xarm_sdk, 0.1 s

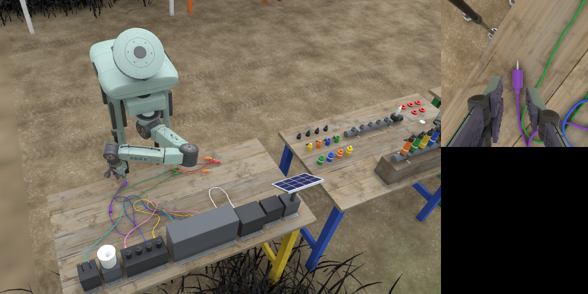R 417 -217 896, -16 12 -98, 83 56 -6, 26. Base. Camera 1718 -379 2399, -62 35 -71, 42 90 7
arm.set_servo_cartesian([417.5, -216.8, 895.8, -176.2, -10.8, 123.5])
arm.set_gripper_position(183)
base.move(0.0, 0.0, 0.0)

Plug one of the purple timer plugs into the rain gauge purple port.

arm.set_servo_cartesian([418.4, -215.6, 863.3, -176.5, -10.7, 124.1])
base.move(0.0, -0.1, 0.0)
